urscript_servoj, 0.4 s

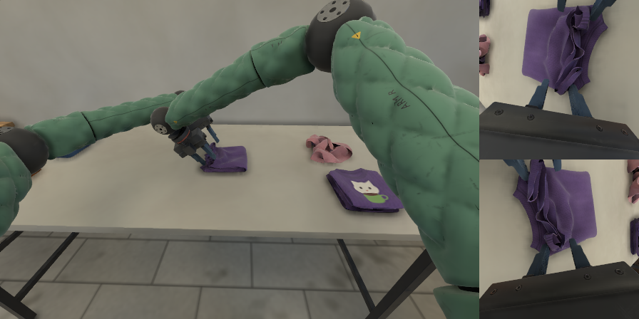R joints 118 -1 -124 87 -77 91 75, 784 95 51, 18 -56 -81, -4 -83 56, 40. L joints 92 33 -91 74 124 -78 -148, 915 89 52, -20 -54 -81, 4 83 -56, 40. Torso joints 461. Base. Camera 154 -1 442, 85 -3 -53, -4 -100 0
servoj([2.0656, -0.0156, -2.1669, 1.5251, -1.3401, 1.5904, 1.3108]) # right
rq_move(162) # right
servoj([1.6024, 0.5677, -1.5800, 1.2900, 2.1715, -1.3674, -2.5810]) # left
rq_move(163) # left
set_torso([0.461])
set_base([0.000, 0.000, 0.0000])

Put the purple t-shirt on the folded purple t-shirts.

servoj([2.0794, -0.0134, -2.1310, 1.5057, -1.3199, 1.5922, 1.3011]) # right
servoj([1.6445, 0.5726, -1.5974, 1.2854, 2.1643, -1.4124, -2.5646]) # left
rq_move(156) # left
set_base([0.000, 0.000, -0.0013])
